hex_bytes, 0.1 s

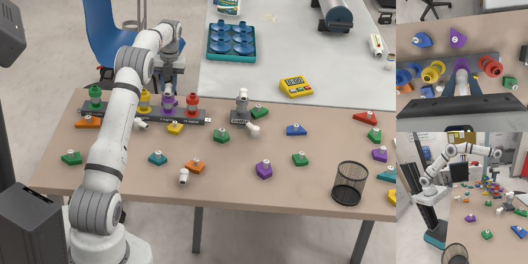R -54 979 1639, 1 100 0, 100 -1 -7, 29. Base. Camera 1109, 3 58 81, 100 -5 0

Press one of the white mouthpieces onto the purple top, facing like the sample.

802801839800800800DD1800800800
